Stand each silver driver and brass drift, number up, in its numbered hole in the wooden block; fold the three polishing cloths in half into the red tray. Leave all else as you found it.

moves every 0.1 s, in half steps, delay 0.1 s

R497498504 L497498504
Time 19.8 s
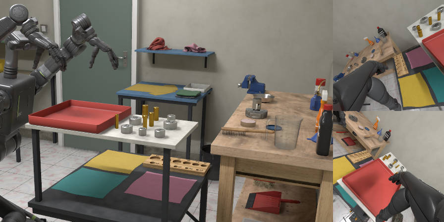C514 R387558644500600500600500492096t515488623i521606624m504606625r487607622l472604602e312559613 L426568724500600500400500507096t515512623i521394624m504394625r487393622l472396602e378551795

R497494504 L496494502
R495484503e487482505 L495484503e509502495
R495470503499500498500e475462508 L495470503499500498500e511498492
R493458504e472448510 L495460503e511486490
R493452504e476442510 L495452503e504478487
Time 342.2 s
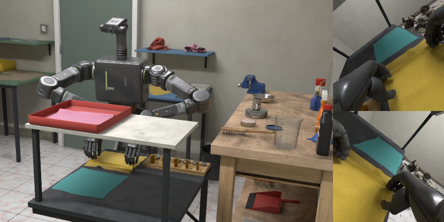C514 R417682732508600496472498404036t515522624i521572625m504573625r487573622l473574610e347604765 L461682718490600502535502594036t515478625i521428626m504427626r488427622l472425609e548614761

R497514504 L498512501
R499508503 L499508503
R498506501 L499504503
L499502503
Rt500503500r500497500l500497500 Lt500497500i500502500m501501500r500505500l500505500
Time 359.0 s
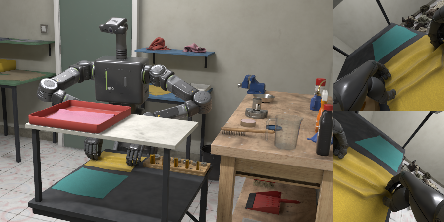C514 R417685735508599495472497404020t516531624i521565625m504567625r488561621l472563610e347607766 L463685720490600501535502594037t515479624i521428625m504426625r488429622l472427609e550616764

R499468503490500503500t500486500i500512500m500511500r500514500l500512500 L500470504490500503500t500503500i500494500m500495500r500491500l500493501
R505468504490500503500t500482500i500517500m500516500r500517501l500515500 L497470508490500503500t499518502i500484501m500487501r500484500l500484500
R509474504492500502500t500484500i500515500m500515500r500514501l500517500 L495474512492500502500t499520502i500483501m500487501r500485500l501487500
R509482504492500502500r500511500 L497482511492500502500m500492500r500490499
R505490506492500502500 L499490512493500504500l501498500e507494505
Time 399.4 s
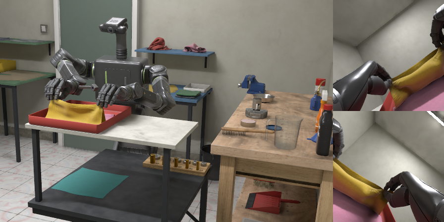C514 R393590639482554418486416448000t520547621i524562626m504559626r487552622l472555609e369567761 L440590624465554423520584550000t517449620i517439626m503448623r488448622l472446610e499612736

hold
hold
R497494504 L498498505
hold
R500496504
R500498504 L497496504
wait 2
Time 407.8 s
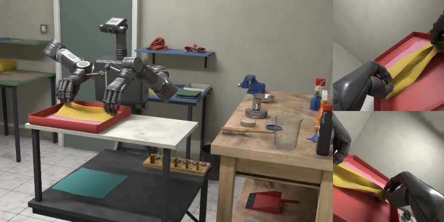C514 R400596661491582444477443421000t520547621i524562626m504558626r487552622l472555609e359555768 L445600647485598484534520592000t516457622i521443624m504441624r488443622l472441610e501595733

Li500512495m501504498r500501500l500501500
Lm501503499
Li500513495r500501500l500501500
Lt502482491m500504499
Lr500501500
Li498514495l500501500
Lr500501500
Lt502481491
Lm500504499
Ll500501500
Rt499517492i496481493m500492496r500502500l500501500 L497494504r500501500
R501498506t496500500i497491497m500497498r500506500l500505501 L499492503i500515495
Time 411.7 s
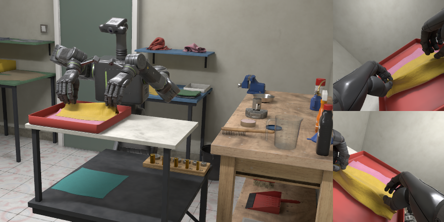C514 R405595658514596476473480406011t515535624i521561625m504562625r487561622l472563609e368562763 L446594647479595479534528590000t516455622i522443625m504446624r488448622l472446610e504595734

Ri500502500
hold
hold
hold
R497492504501500502500
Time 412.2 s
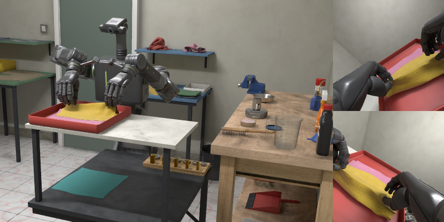C514 R405596658514596476473480406014t515533624i521562625m504561626r487562622l472564609e368562763 L445594647479595479534528590000t516455622i522443625m504446624r488448622l472446610e504595734

R497486506500502504500t500498500i500502501m500502500r500502500l501502500
R498482513498502505500
R498484517498500505500t500498500i500502500m500502499r500502500l500502500
R496490522497500506500t500497500i500503500m500503500r500503500l500503500
R497496524492502506500t500498500i500501500m500502500r500501500l500501500
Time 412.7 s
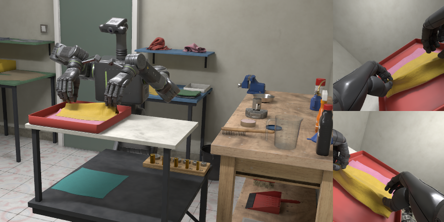C514 R405593659510596475473479406017t515531624i521563626m504563626r487564622l473566609e368560764 L446594647479595479534528590000t516455622i522443625m504446624r488448622l472446610e504595734

R498504522492502506500t500497500i500503500m500503500r500503500l500503500
R497508515492500506500l500502500
R497508511496500505500 L499496503
hold
hold
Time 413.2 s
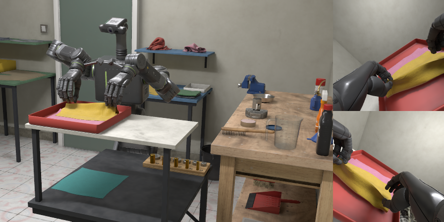C514 R404595663505595470473472408024t515527624i521567625m504567625r487567622l473569609e363556767 L446593647479595479534528590000t516455622i522443625m504446624r488448622l472446610e504595734

hold
R497504504498500501500
R496512505497500504500i500499500r500499500l500499500
R496516505496500502500
R497516504496500502500t500501500r500498500l500498500
R497512504t501506499i500498500m500499500
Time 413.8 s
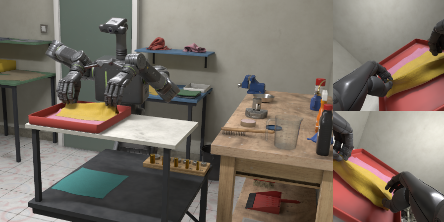C514 R404597663503595468474470408024t515527624i521566625m504567625r487567622l472569609e362556767 L445593647479595479534528590000t516455622i522443625m504446624r488448622l472446610e504595734

R496508502t500503500i500497500m500498500r500498500l500498500
Rt500503500m500499500r500497500l500497500
R498500501t501511497i500493498m500496499r500494500l500494500
Rt500500499i500499500m500499500r500497500l500497500
Rt500506498i500496499m500498499r500496500l500496500
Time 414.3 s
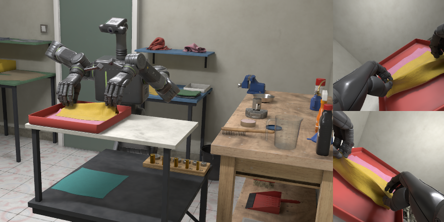C514 R403599663503594467474469409011t516536623i521561625m504564625r487562622l472563609e362557767 L445593647479595479534528590000t516455622i522443625m504446624r488448622l472446610e504595734

Rt499496502i500501501m500499501
Rt500499502i500497501m500496501
R497498504t500499502
Rt501505499i500497499m500498499r500497500l500497500
Rt500501500i500499500m500498500r501500500l501500500
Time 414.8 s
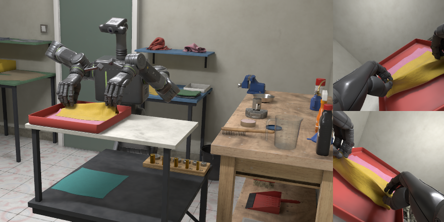C514 R403599663503594467474469409011t515534625i521559626m504560626r487559622l472561609e362557767 L446593647479595479534528590000t516455622i522443625m504446624r488448622l472446610e504595734

R499498503t500503500i500496500m500496500r500497500l500497500
Rt499503500i500496500m500495500r500495500l500495500
Rt500504500i500494500m500494500
Rt500505500i500494500m500494500r500494500l500495500
Rt500504500i500494499m500495500r500494500l500494500
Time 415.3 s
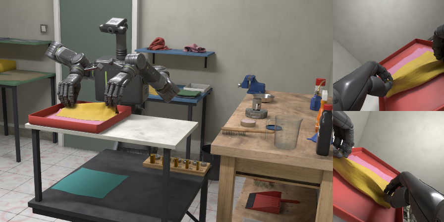C514 R403599663503594467474469409000t515539624i521554626m504554626r487553622l472555609e362557767 L446593647479595479534528590000t516455622i522443625m504446624r488448622l472446610e504595734

Rt500506500i500493498m500494499r500495500
Ri499496499m500497500
Rt501515495i499492497m500496498
Rt503526489i498485494m501493496
Rt504533484i498481491m501491494
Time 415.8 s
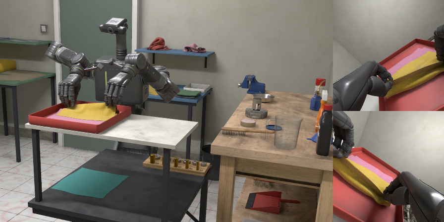C514 R403599663503594467474469409000t514539626i522550626m504550626r487547622l472549609e362557767 L445593647479595479534528590000t516455622i522443625m504446624r488448622l472446610e504595734

Rm501491495
Ri494484492
Ri497481492
hold
hold
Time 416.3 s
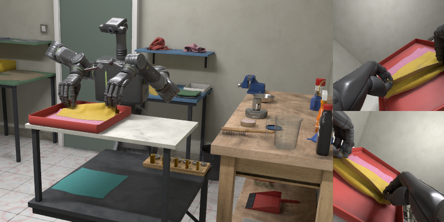C514 R404599663503594467474469409000t514541625i522550625m503550625r487547622l472549609e362557767 L445593647479595479534528590000t516455622i522443625m504446624r488448622l472446610e504595734

hold
R497494504
R497492504
R497486504
R499484503
R499482503
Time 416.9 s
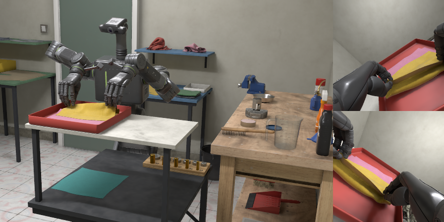C514 R403598663503594467474469409000t514541625i522550626m503550625r487547622l472549609e362557767 L445593647479595479534528590000t516455622i522443625m504446624r488448622l472446610e504595734

R499480503
R497478504
R497480504
hold
R499494503
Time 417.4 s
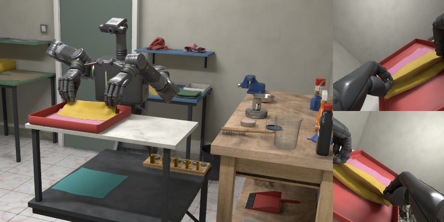C514 R403594663503595467474469409000t514541625i522550626m503550625r487547622l472549609e363555767 L446593647479595479534528590000t516455622i522443625m504446624r488448622l472446610e504595734

hold
hold
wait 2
R498494501 L498492501
R496488497 L497488499
R495482494502500499500 L496482497502500499500
